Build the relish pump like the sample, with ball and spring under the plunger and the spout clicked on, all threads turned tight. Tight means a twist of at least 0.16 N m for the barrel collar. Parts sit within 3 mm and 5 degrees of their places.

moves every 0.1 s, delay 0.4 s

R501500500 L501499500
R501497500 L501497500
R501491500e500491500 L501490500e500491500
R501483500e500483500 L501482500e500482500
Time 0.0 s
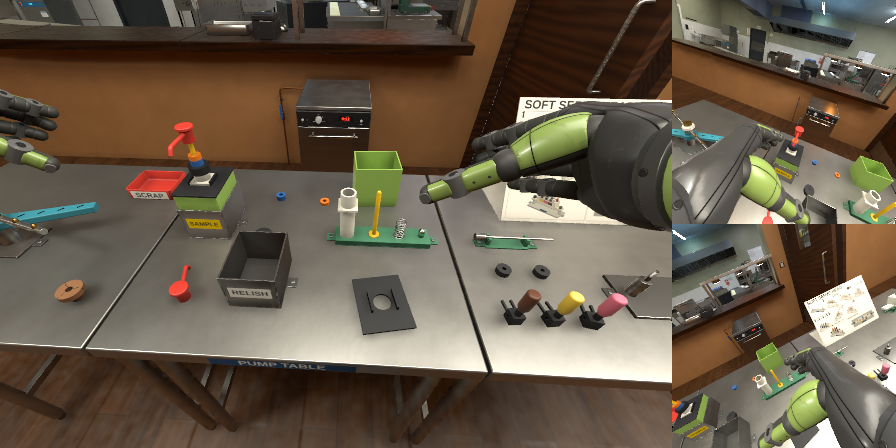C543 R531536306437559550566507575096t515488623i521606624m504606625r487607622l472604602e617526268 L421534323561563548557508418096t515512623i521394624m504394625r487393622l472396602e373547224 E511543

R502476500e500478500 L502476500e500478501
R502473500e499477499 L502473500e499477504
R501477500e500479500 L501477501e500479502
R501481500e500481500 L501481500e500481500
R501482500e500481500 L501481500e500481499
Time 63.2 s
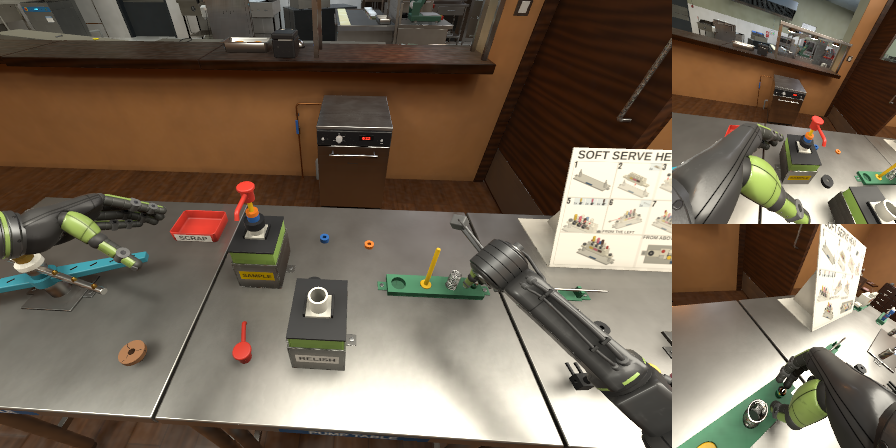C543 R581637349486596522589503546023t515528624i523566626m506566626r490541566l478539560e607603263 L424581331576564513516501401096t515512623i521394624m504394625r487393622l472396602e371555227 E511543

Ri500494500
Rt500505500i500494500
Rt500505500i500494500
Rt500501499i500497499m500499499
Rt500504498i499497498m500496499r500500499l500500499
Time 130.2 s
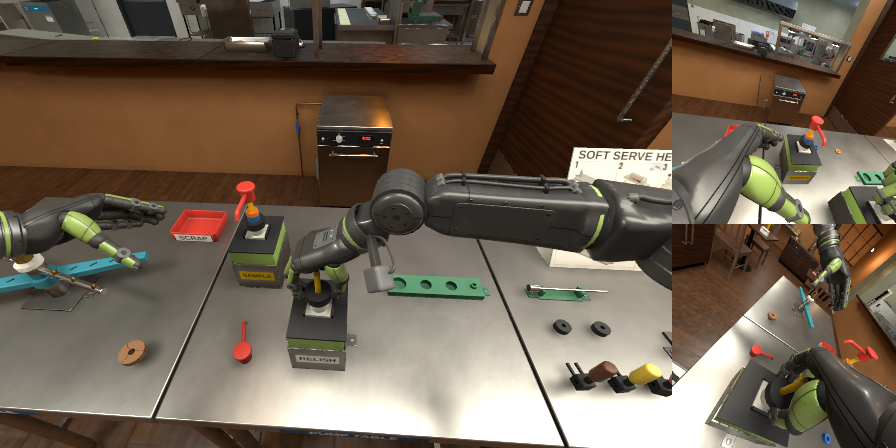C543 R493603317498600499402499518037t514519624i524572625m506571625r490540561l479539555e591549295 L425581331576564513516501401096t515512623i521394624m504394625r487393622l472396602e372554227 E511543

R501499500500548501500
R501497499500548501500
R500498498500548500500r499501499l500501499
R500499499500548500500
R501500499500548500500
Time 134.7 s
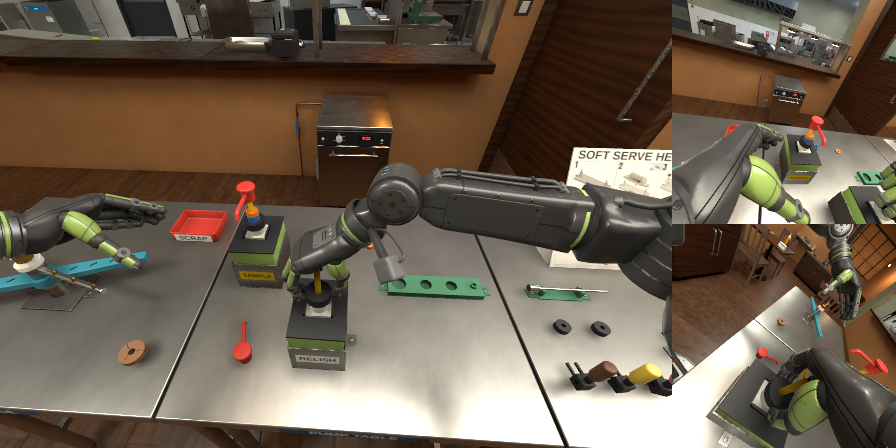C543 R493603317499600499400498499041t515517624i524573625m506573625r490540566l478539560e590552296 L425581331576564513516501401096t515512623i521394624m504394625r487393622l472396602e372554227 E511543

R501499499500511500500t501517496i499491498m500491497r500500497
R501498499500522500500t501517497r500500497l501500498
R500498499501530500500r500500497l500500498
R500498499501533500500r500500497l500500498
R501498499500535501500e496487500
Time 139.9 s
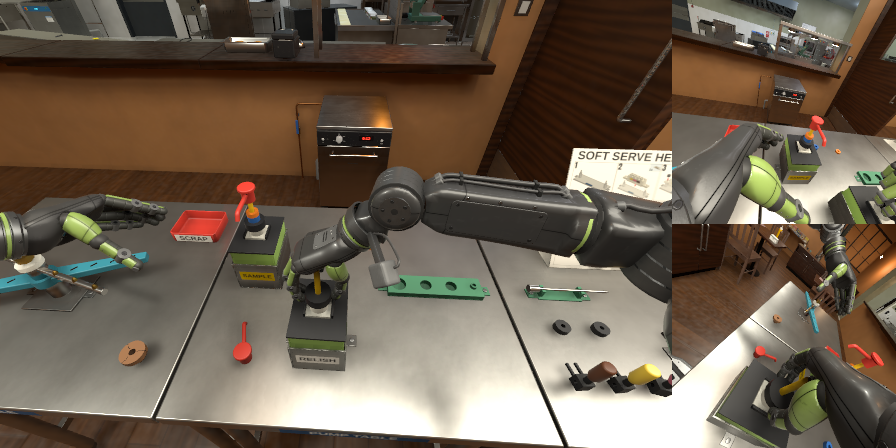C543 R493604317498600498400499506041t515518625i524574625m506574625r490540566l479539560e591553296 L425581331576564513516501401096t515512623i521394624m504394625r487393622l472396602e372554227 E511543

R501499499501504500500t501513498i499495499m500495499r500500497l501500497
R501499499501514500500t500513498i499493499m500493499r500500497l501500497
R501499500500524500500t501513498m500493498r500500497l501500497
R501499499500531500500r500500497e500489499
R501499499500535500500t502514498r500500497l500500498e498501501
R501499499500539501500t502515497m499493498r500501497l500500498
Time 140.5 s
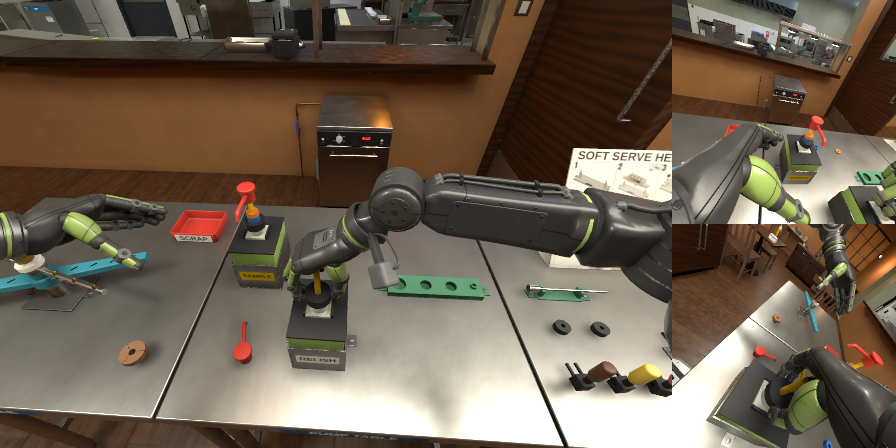C543 R493604317499600499400499508038t515520624i524573625m506573625r490540564l479539557e591553296 L425581331576564513516501401096t515512623i521394624m504394625r487393622l472396602e372554227 E511543

R501499499500542501500t502517497i499492499m499491498l500501498
R501499499500544500500t502518496i499492498r500501498
R501499499500546500500i499491498m500491497r500501498l500501499
R501499499500547500500t502517496l500501499
R501499498500548500500r499501499
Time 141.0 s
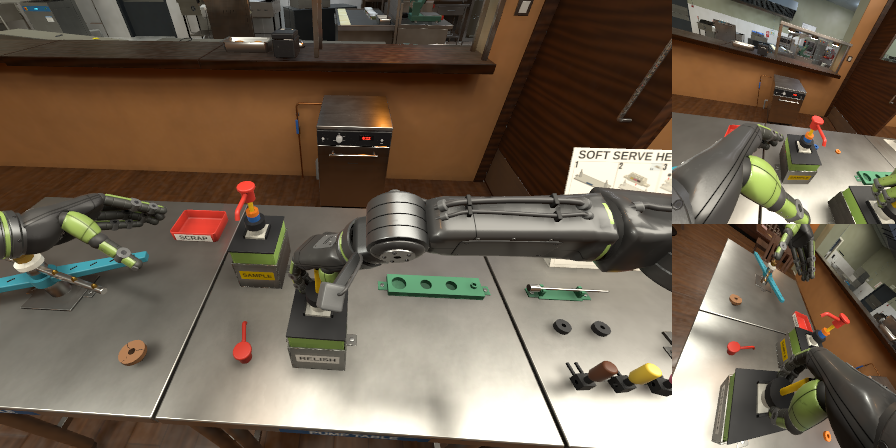C543 R494603318499600499421499562038t515520624i524572625m506573625r490540559l479539553e591549296 L425580331576564513516501401096t515512623i521394624m504394625r487393622l472396602e372554227 E511543

R501499498500548500500
R501499498500548500500e453502506
R501499498500543500500r500502499l500501499e457491502
R501499498500534500500
R501499498500523500500
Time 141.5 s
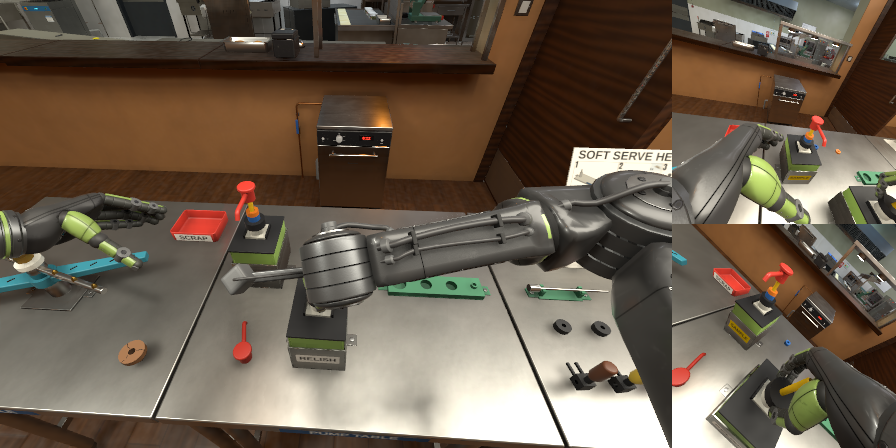C543 R494604318499600500495500600037t515520624i524572625m506573625r490541557l479541551e573549302 L425580331576564513516501401096t515512623i521394624m504394625r487393622l472396602e372554227 E511543

hold
R501499499500502500500
hold
hold
Rt501509499i499496499m500496499
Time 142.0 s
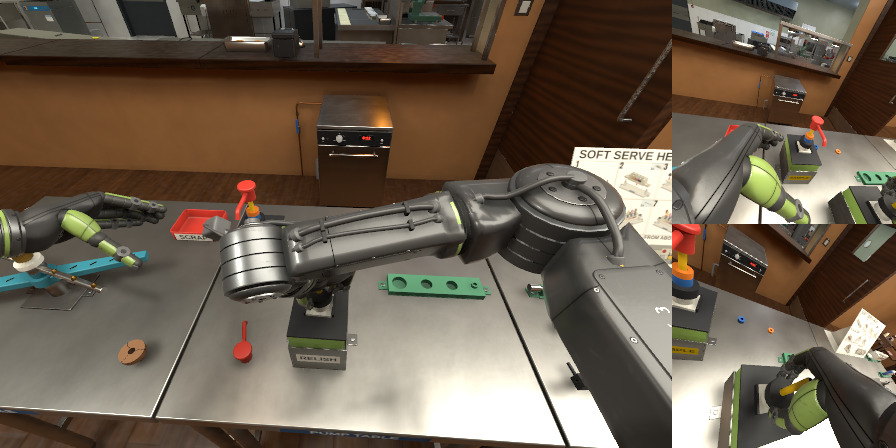C543 R494603318500600501560499580037t515520624i524572625m506573625r490543556l478542550e555548303 L425580331576564513516501401096t515512623i521394624m504394625r487393622l472396602e372554227 E511543

R501499499500499500500t499500500i500499500m500499500
R501499499500497500500t500498500i500502500m500502500
R501499499500494500500t500496500i500504500m500504500e504495500
R501499499500486500500t500496500i500507500m500506500r500499502l500499501
R501499499500477500500i500505500m500504500r500496504l501498505
R501499499500466500500t500499500r500499505l500499504
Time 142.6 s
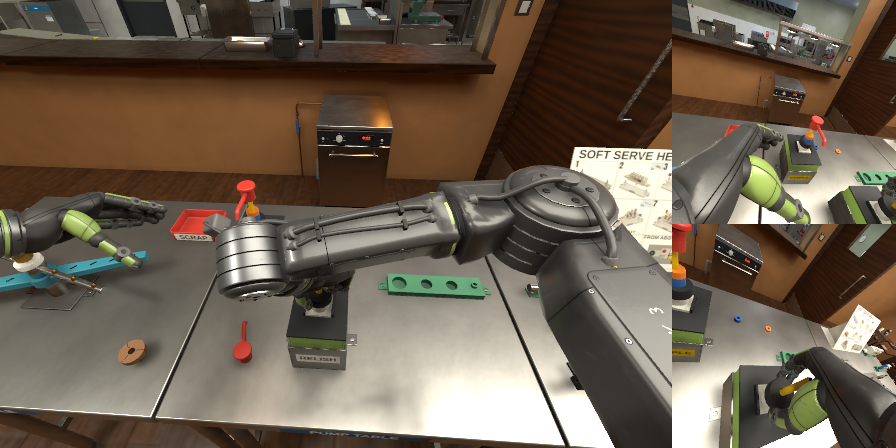C543 R494603318500600501561499579039t515519624i524572625m506573625r490543556l478542550e555549303 L425580331576564513516501401096t515512623i521394624m504394625r487393622l472396602e372554227 E511543

R501498499500457500500r500499503l501498504e537492496
R502498499500454500500r500501504l501499504
R501499499500454500500i499500500r500501504l501499504
R501499499500453500500r500501503e542501489
R500499499500453500500r500500502
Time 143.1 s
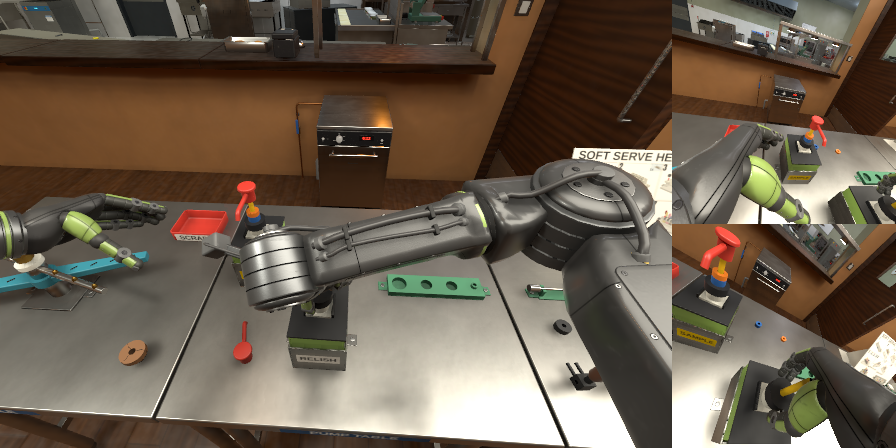C543 R494604318500600500530500595050t514514624i524579625m506579625r490540559l478540554e563546303 L425581331576564513516501401096t515512623i521394624m504394625r487393622l472396602e372554227 E511543

R500499499500454501500l500500501
R500499499499456501500r500499501e521498491
R501499500499459501500r500499501
R501499500500463501500
R500500499500466500500
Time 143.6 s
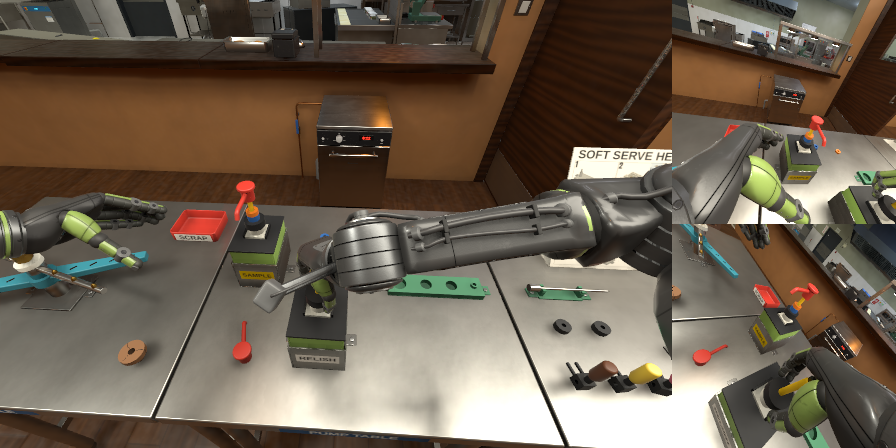C543 R494603318500600500446500584049t514515624i523579625m506579625r490542564l479539559e585545298 L425580331576564513516501401096t515512623i521394624m504394625r487393622l472396602e372554227 E511543

R500499499500470500500
R501499499500476501500
R501499498500487501500
R501499498
hold
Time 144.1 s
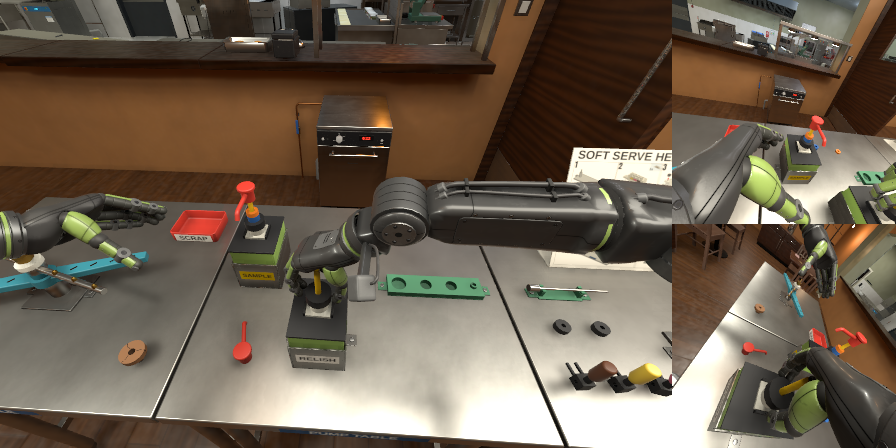C543 R493604318499600499403499525049t514515624i523579625m506579625r490540566l479539560e591548295 L425581331576564513516501401096t515512623i521394624m504394625r487393622l472396602e372554227 E511543

hold
hold
Rt500504500i500497500m500496500
Rt500505500i500495500m500495500
Rt500505500i500495500m500495500
Rt501500500i500495500m500495500
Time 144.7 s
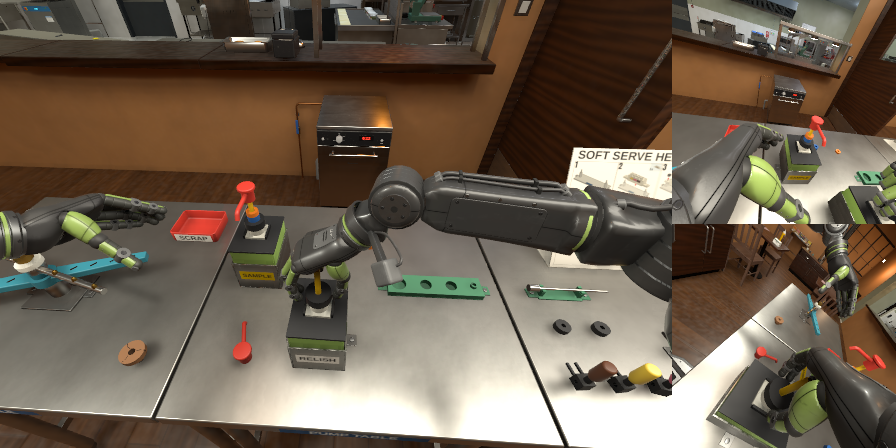C543 R493604317498600498400498503049t514515624i523579625m506579625r490540566l479539560e590552296 L425581331576564513516501401096t515512623i521394624m504394625r487393622l472396602e372554227 E511543

Ri500495500m500495500
Rt501502500i500499500m500499500
Rt500510499i500498500m500498499r500500499l500500499
Rt501517497i500495499m500495498r500500497l501500497
Rt501519496i499493498m500493497
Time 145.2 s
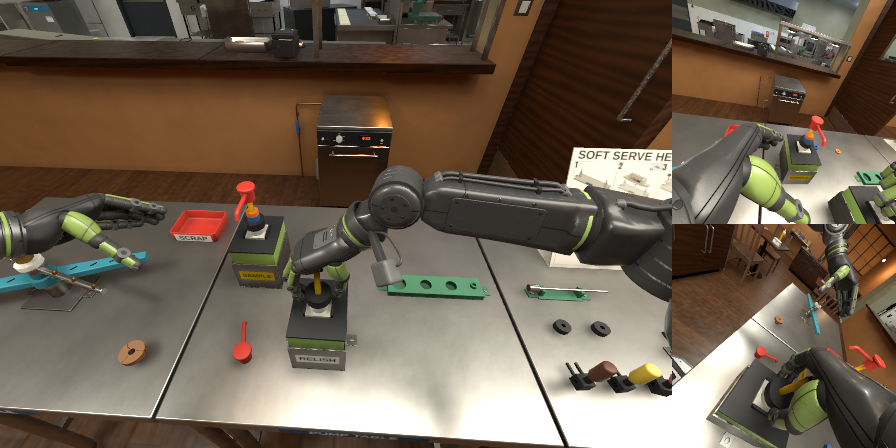C543 R493604317498600498400498503041t515517625i523573626m506573626r490540566l479539560e590552296 L425581331576564513516501401096t515512623i521394624m504394625r487393622l472396602e372554227 E511543

R501499499501509500500i499492498m500492497r500500497l501501497
R500499499501520500500t501518496i499490498m499490497r500500497l501500497e501481498
R500498499500528500500l500500498
R501498499500532500500r500500497l500500498e498485499
R501498499500535500500
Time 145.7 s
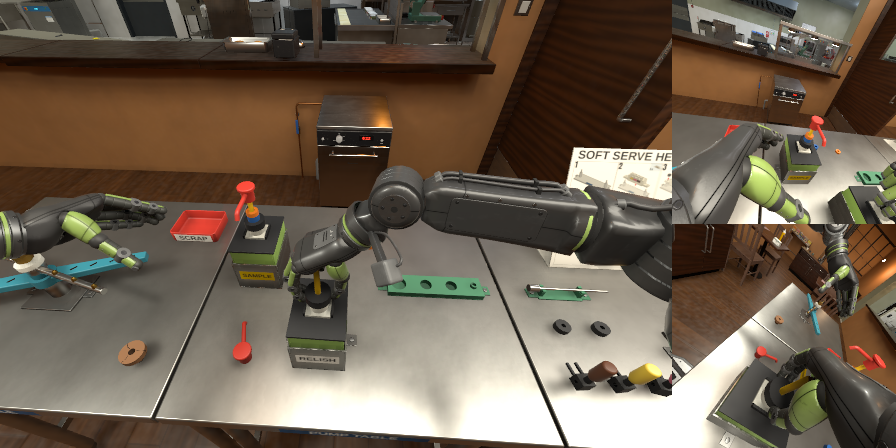C543 R493604317498600498400498505038t515520624i524573625m507573625r490540563l479539557e590552296 L425581331576564513516501401096t515512623i521394624m504394625r487393622l472396602e372554227 E511543

R501498499500538501500r500501497l500501498
R501498499500541501500t503517497i499492499m500492498l500501498
R501498499500544500500t502516497i499493499
R500498499500546500500t502518497i499491499m500491498r499501499l500501499
R500499499501548500500t502518496i499491498r499501499l500501499e456494512
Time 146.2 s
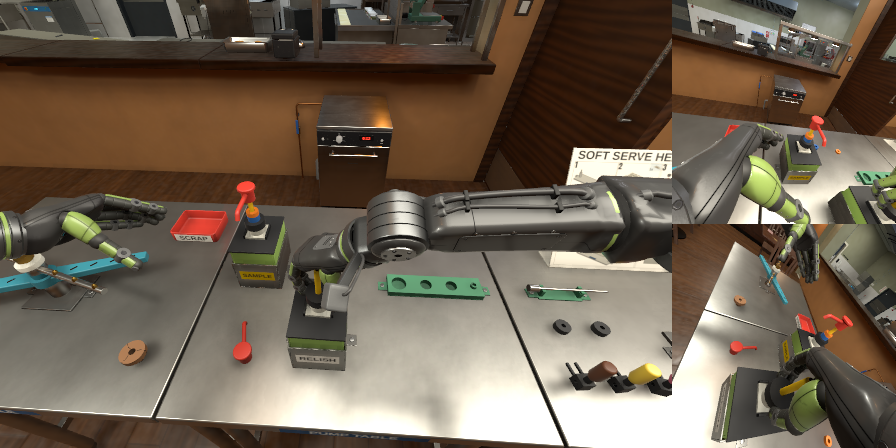C543 R494604317499600499418500558038t514519624i524572625m506572625r490540559l479539554e591544295 L425581331576564513516501401096t515512623i521394624m504394625r487393622l472396602e372554227 E511543

R501499498500548500500
R501499498500548500500r500501499l500501499
R501500498500548500500e455505506
R501500498500541500500
R500499498499531500500
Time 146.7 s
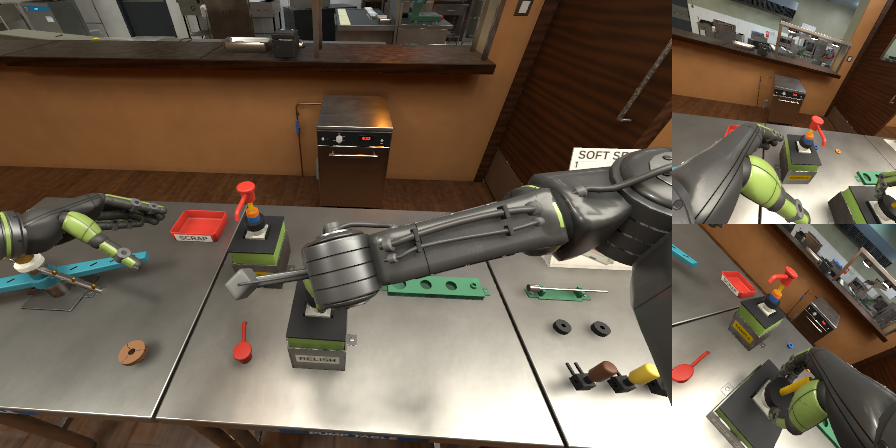C543 R494604318499600501489499599038t514519624i524572626m506572626r490542557l478541551e576542300 L425581331576564513516501401096t515512623i521394624m504394625r487393622l472396602e372554227 E511543

R501499498499518500500t503517497r500501500
R501499498500507500500t503513498i499494499m500493498
hold
hold
R500499499500499500500t502512498i499494499m500494498
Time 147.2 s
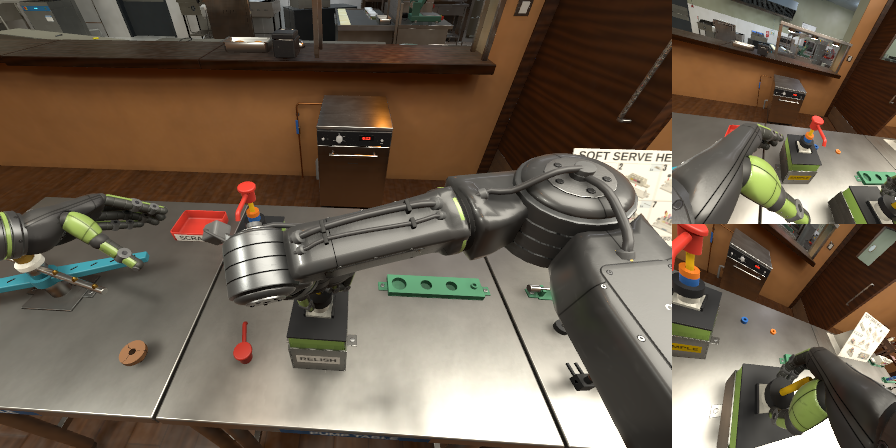C543 R494604318500600501558500582038t514520624i524572626m506572626r490542556l478542551e556545303 L425581331576564513516501401096t515512623i521394624m504394625r487393622l472396602e372554227 E511543

R500499499500498500500t501505499i500498499m500497499
R501499499500497500500t500499500i500501500m500501500
R501499499500494500500t500497500i500503500m500503500
R501499499500486500500t500496500i500505500m500505500
R501499499500477500500t500495500i500506500m500506500r500498503l500498503
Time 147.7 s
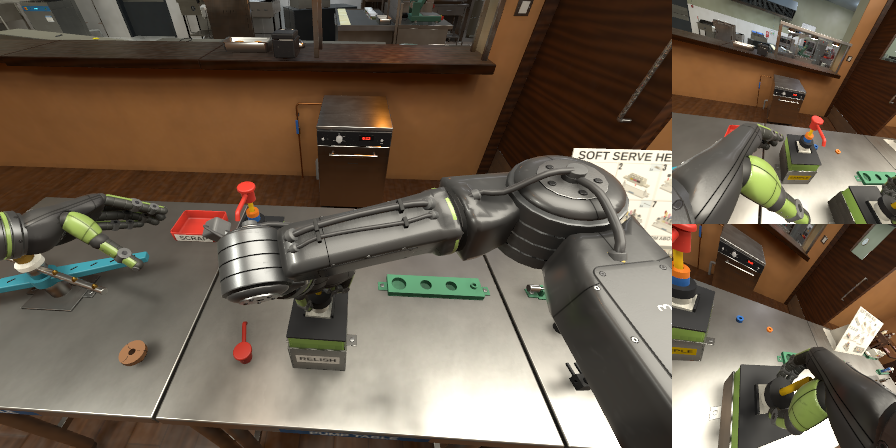C543 R494604318500600501559499580038t515519624i524572626m506572625r490543556l478542551e555546303 L425581331576564513516501401096t515512623i521394624m504394625r487393622l472396602e372554227 E511543

R502499499500466500500t500498500i500504500m500504500r500499503
R502498499500458500500i500501500m500501500r500498506l501498506e540503497
R502498499500454500500r500500504l501500504
R501499499500453500500r500500502l501500502
R500499499500453500500r500500502l500500502
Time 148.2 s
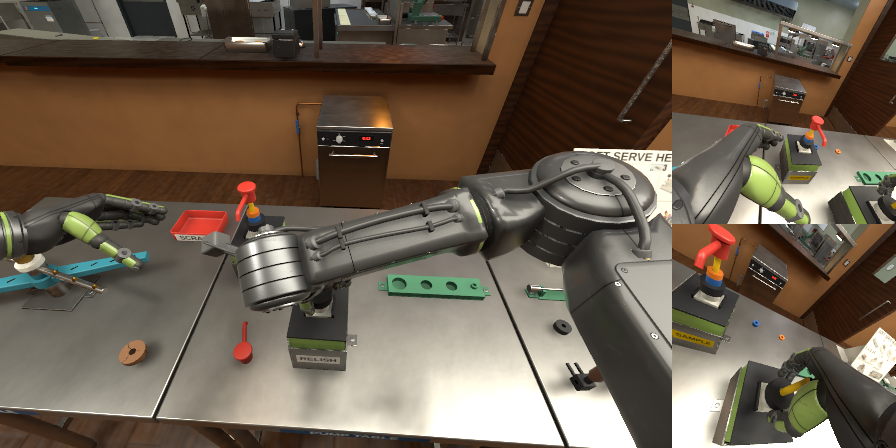C543 R494604318500600501535500594050t514514624i524579626m507579626r490542558l478541552e560545303 L425581331576564513516501401096t515512623i521394624m504394625r487393622l472396602e372554227 E511543

R500499499500454500500
R500499499500456500500r500500502
R501499500500458501500r500500502l500500502
R501500500499460501500
R501500499499462500500r500499501
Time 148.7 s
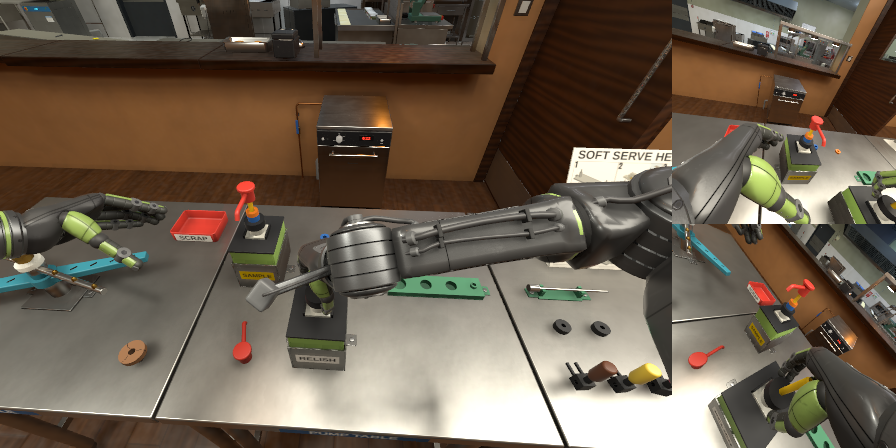C543 R494604317500600500451500587050t514514624i524579626m507579626r490541563l478540557e582546299 L425581331576564513516501401096t515512623i521394624m504394625r487393622l472396602e372554227 E511543

R500499499500464500500r500499501
R500499499500468501500
R501500499500475501500t501501500
R501499499500486500500
hold
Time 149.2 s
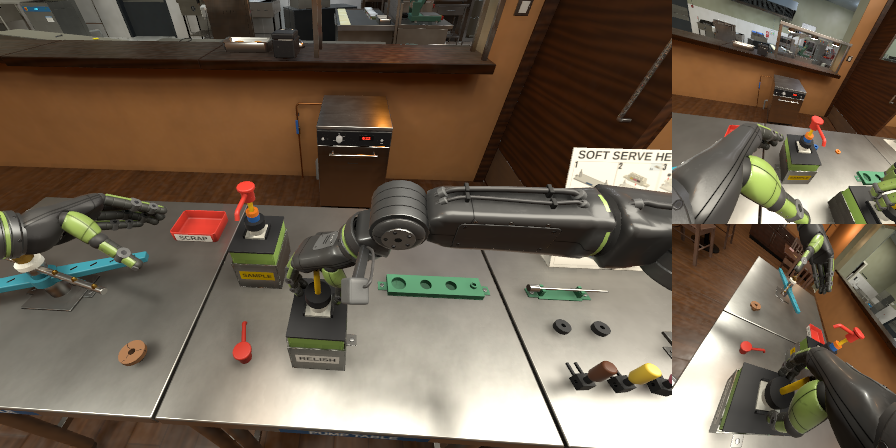C543 R494604317499600499405500530050t514514624i524579626m507579626r490541565l478540560e592549295 L425581331576564513516501401096t515512623i521394624m504394625r487393622l472396602e371554227 E511543

hold
hold
hold
Rt500505500i500495500m500495500
hold
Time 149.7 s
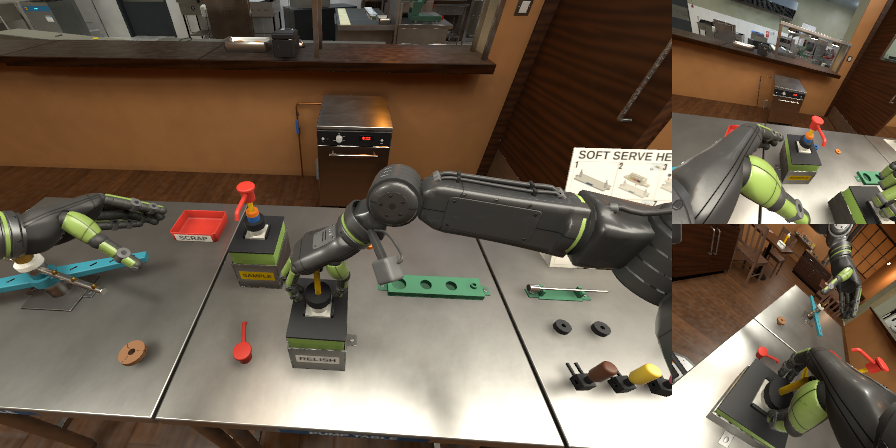C543 R493604318499600498400499500049t515515624i524579626m507579626r490540566l478540560e590555296 L425581331576564513516501401096t515512623i521394624m504394625r487393622l472396602e372554227 E511543

Rt500505500i500494500m500495500
Rt500499500i500494500m500495500
Ri500499500m500494500
Rt500505499i499498499m500498499
Rt501514498i499496499m500498499r500500498l501500498
Rt501517497i499493499m500496498r500500497
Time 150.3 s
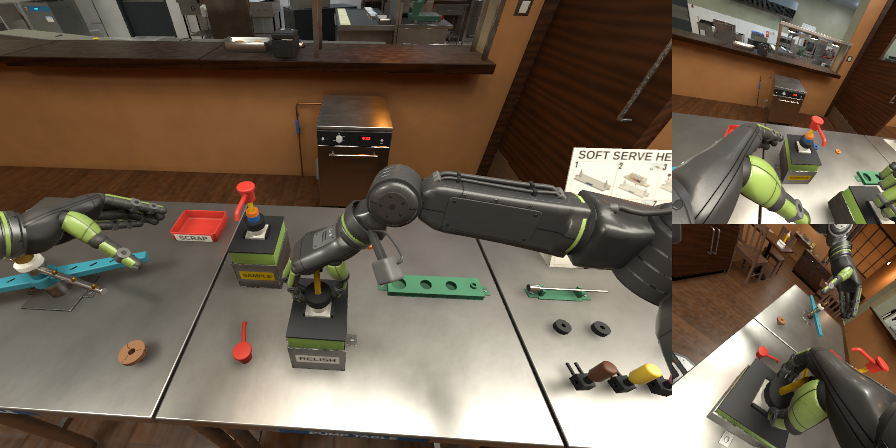C543 R493604318499600498400499500041t515518625i524574626m506574626r490540566l478540560e590555296 L425581331576564513516501401096t515512623i521394624m504394625r487393622l472396602e372554227 E511543

R501499498501503501500t501513498i499494499r500500497l501500497
R501499499501514500500i499492499m500494498r500500497e504489498
R501499499500524500500r500500497l501500498
R501499499500531500500t501513498r500500497l500500498
R501499499500535500500e500499500
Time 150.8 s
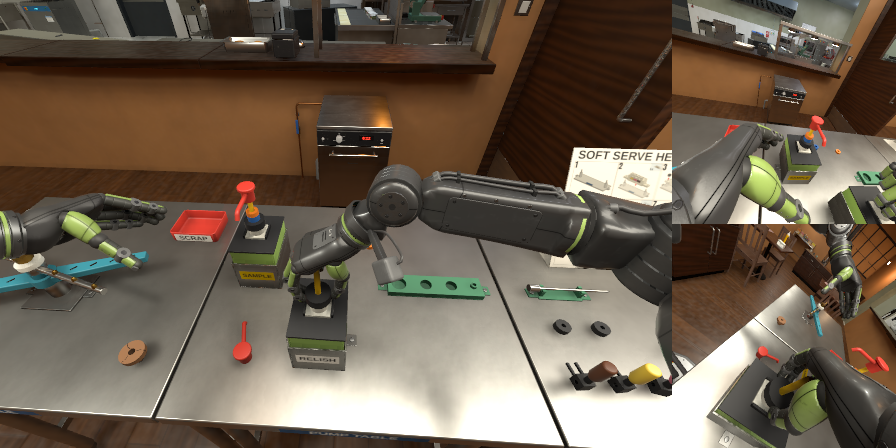C543 R493604318499600498400499501038t515519624i524573626m507572625r490540564l479540558e590555296 L425581331576564513516501401096t515512623i521394624m504394625r487393622l472396602e372554227 E511543

R501499499500538500500t502513498r500500497l500500498
R501499499500541501500l500501498
R501499499500544500500t503516497i499492498m499493498r500501498l500501498
R501499498500547500500t503518497i499491498m499492498l500501498
R500499498501549500500r499501499
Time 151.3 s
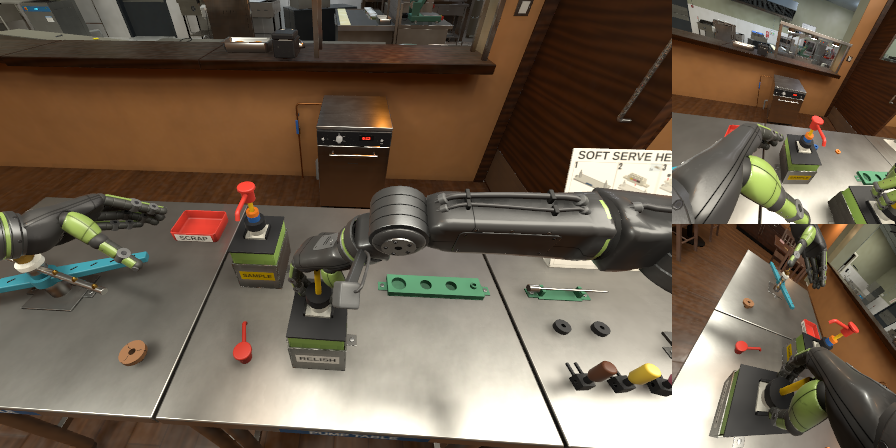C543 R494604318499600499413500550038t514519624i524572626m507572625r490540560l479540555e592550295 L425581331576564513516501401096t515512623i521394624m504394625r487393622l472396602e372554227 E511543

R500499498500549500500i499490498r499501499l500501499
R501499499500550501500l500501499
R501499499500550500500e451502507
R500499498500547500500t502518496r500501499e452490503
R500499498500539500500
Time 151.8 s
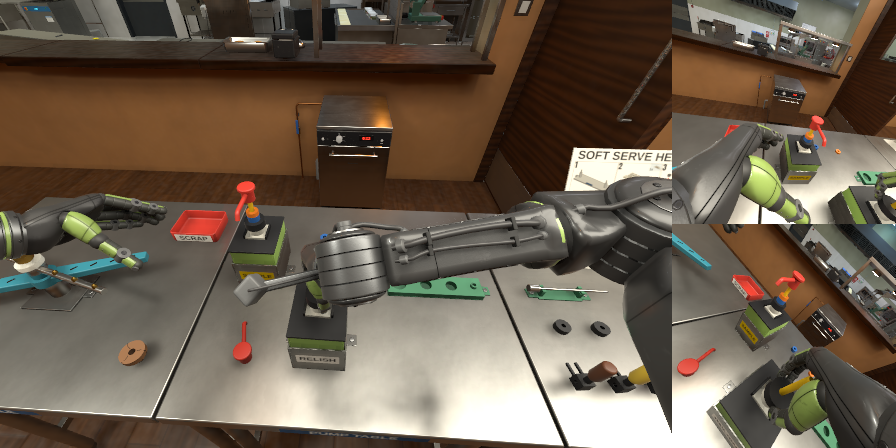C543 R494604318499600500481499598038t515519624i524572626m506572625r490541557l478541552e579550300 L425581331576564513516501401096t515512623i521394624m504394625r487393622l472396602e372554227 E511543

R500499498500528500500e473494499
R501499498499514500500
hold
Rt503517497r500501500
Rt502512498i499493498m500495498
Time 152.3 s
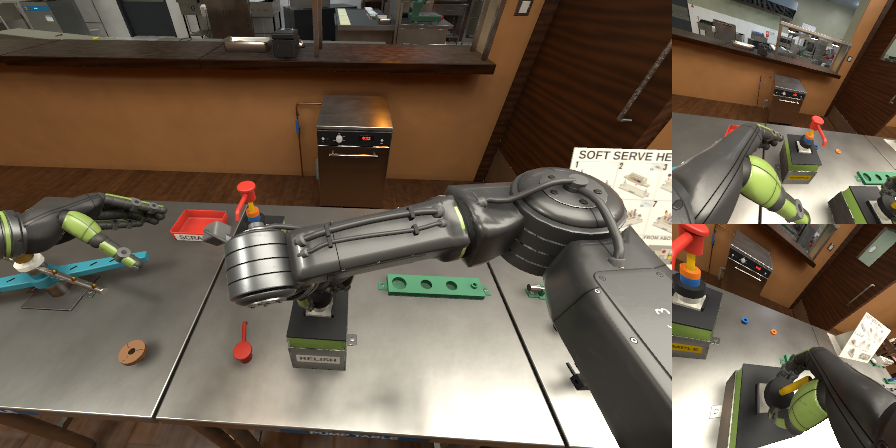C543 R494604318499600501559499581037t515520624i524572626m506572625r490542556l478542551e557549303 L425580331576564513516501401096t515512623i521394624m504394625r487393622l472396602e372554227 E511543

R500499499
Rt501508499i499495499m500496499
Rt500502500i500499500m500499500
R501499499500499500500t500499500i500501500m500501500
R501499499500496500500t500497500i500503500m500503500
R501499499500492500500t500495500i500506500m500506500r500499501l500500501
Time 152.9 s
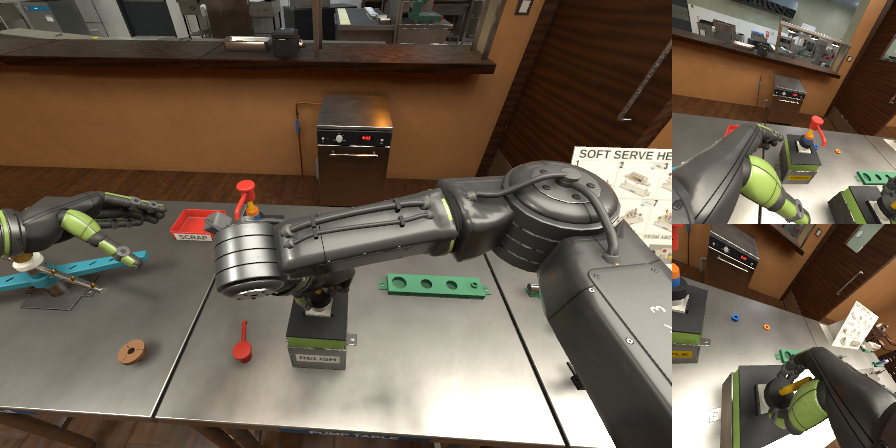C543 R494604318500600501564500577038t515519624i524572625m506572625r490543556l478542551e554547303 L425580331576564513516501401096t515512623i521394624m504394625r487393622l472396602e372554227 E511543

R501499499500485500500m500506500r500498503l501498503
R501499499500475500500t500498500m500503500r500497504l501497504
R502498499501464500500r500499506l500499503
R502498499501457500500t500501500l500500502e536490496
R501499499500454500500r500499503l500500502
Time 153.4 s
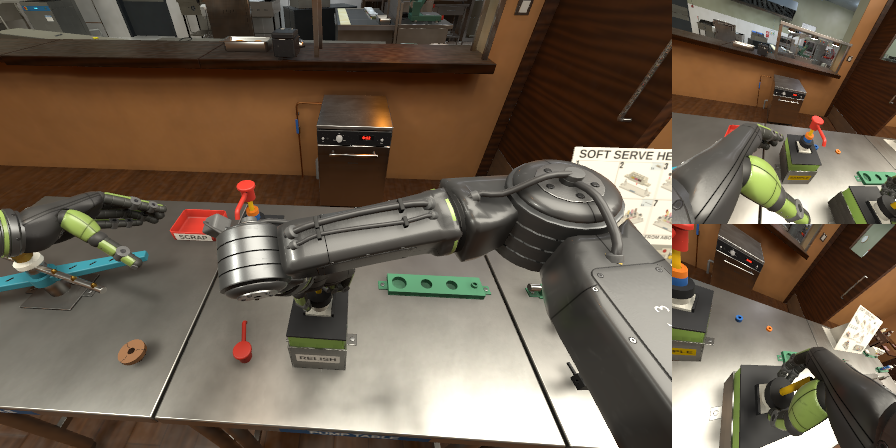C543 R494604318500600500559500581045t515516625i524576625m506576625r490543556l478542551e555547303 L425580331576564513516501401096t515512623i521394624m504394625r487393622l472396602e372554227 E511543

R501499499500453500500r500500502
R501499499500454500500r500500502l500500502
R500499499500455500500r500500502e536502489
R500499499499455500500r500500502l501500502
R501499499499456500500e522494490
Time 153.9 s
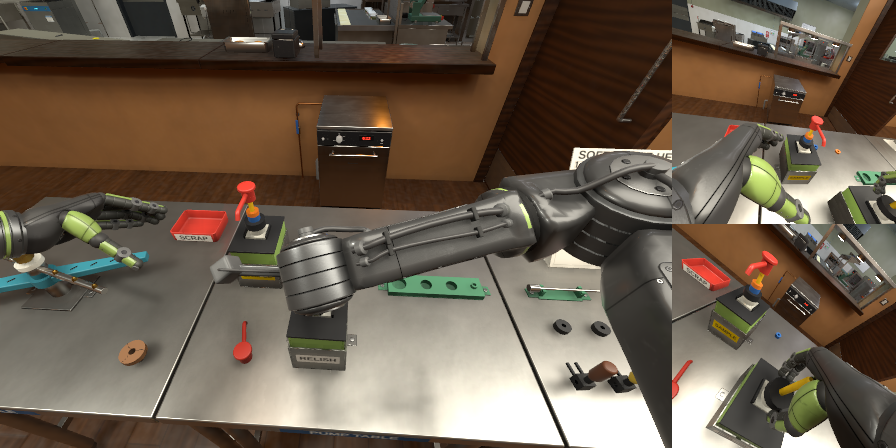C543 R494604318499600500496500600050t515514625i524579625m506579625r490540563l478540556e572544301 L425581331576564513516501401096t515512623i521394624m504394625r487393622l472396602e372554227 E511543

R501500499500460501500i500499500
R500499500500463501500l500500501
R500499500500467501500
R501499500500471501500
R501499499500479500500
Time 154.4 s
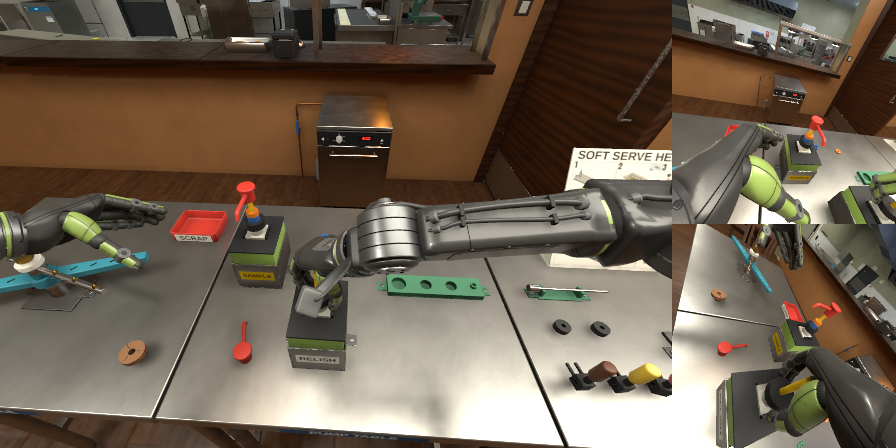C543 R494604317500600499421500562050t515515625i524579625m506579625r490540566l479539558e589544296 L425581331576564513516501401096t515512623i521394624m504394625r487393622l472396602e372554227 E511543

R501499498500490500500
R501499498500497500500
hold
hold
Rt500505500i500495500m500495500
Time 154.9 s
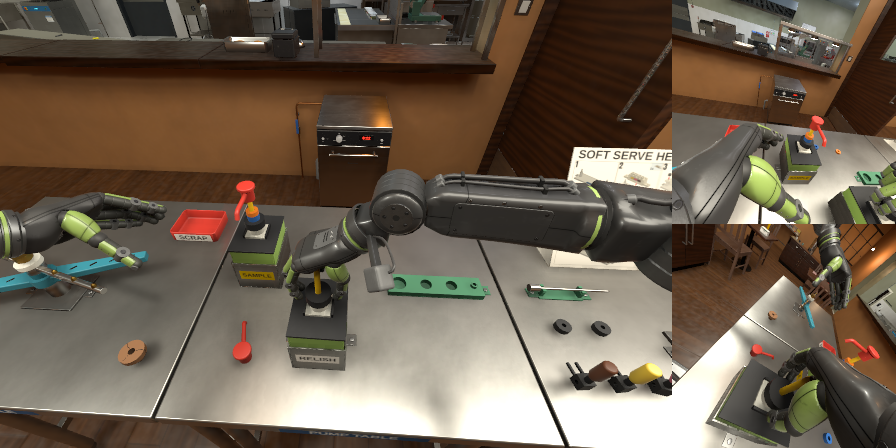C543 R493604318498600499401499510049t515515625i524578625m506579625r490540566l479539559e591550296 L425580331576564513516501401096t515512623i521394624m504394625r487393622l472396602e372554227 E511543

hold
Rt500505500i500495500m500495500
Rt501500500i500495500m500495500
Ri500499500m500495500
Rt500504499i499498499m500499499
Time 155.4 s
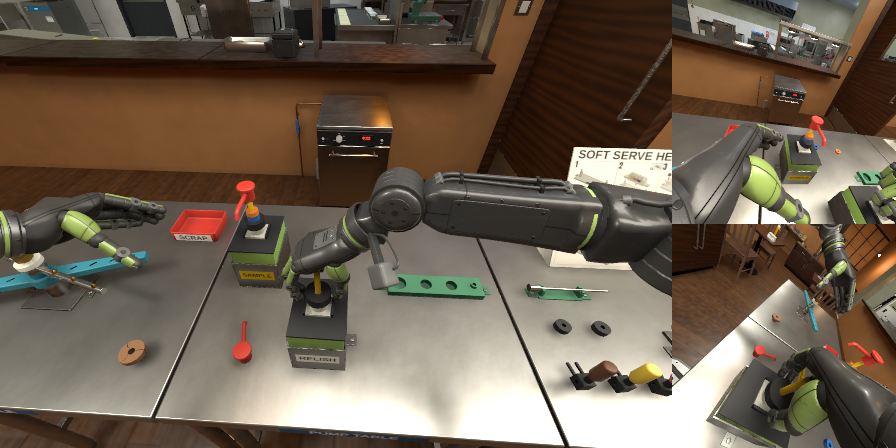C543 R494604317498600498400499508044t515517625i524576625m506576625r490540566l479539559e591550296 L425580331576564513516501401096t515512623i521394624m504394625r487393622l472396602e372554227 E511543

Rt500512498i499496499m500498499r500500498l500500499
Rt501519497i499493499m500495498r500500497l501500497
R501499499500506500500t501519497i499492499m500492498r500500497
R500499499501516500500t502518496i499490498m500491497r500500497l501501497e501482498
R500499499501525500500r500500497
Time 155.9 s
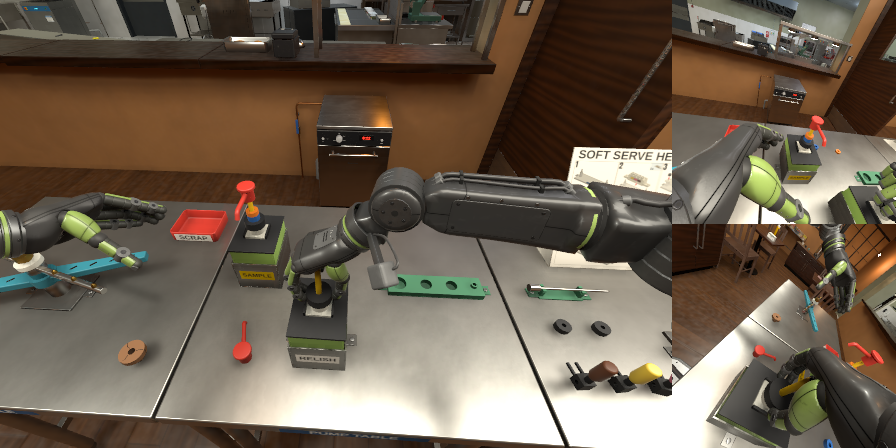C543 R494604317499600499400499508040t515518624i524573625m506572625r490540566l479539559e591550296 L425580331576564513516501401096t515512623i521394624m504394625r487393622l472396602e372554227 E511543

R501499499500531500500r500500497l500500498e498485499
R501498499500534501500m500492498r500500497l500500498
R501498499500537501500
R501498499500541500500r500501497l500501498
R500498499500544500500
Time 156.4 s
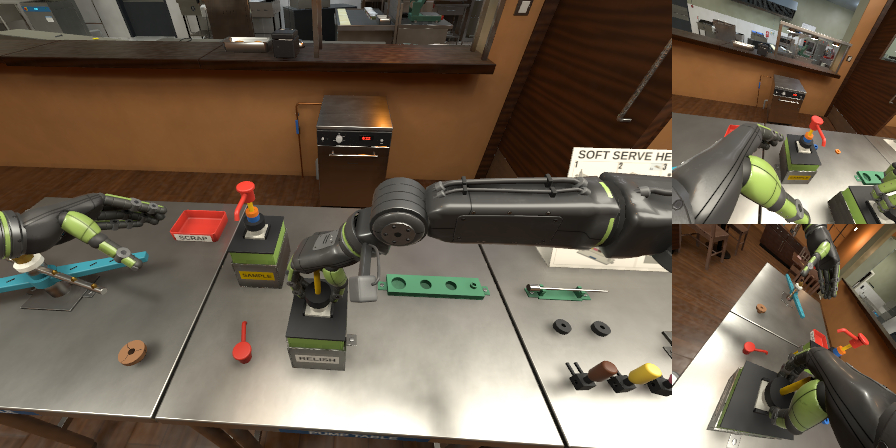C543 R494604318499600499406499535037t514520624i524572625m506572625r490540561l479540555e591544295 L425581331576564513516501401096t515512623i521394624m504394625r487393622l472396602e372554227 E511543

R500498498500546501500
R501499498500547501500r500501499l500501498e459496511
R501499499500548500500
R501499499500548500500
R500499498500548500500r499501499e453504506
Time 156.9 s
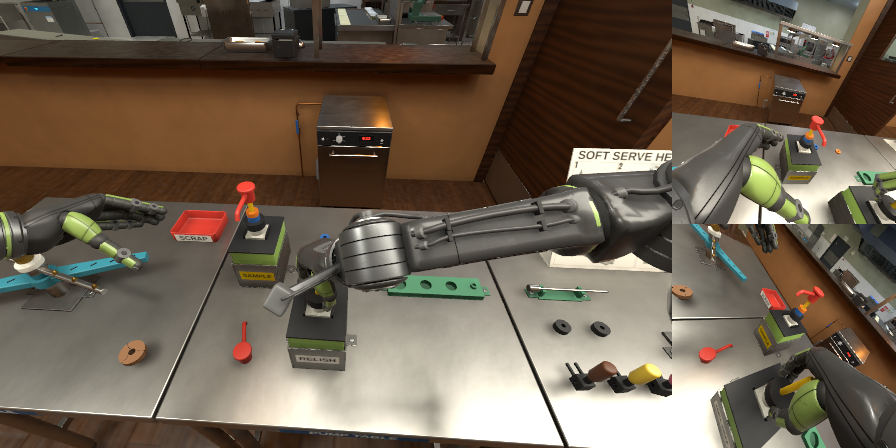C543 R494605318499600500454500589037t514520624i524572625m506572625r490541558l479541552e584542298 L425581331576564513516501401096t515512623i521394624m504394625r487393622l472396602e372554227 E511543

R501499498500543500500
R501500498499535500500
R501500498499523500500
hold
R501499498500502500500
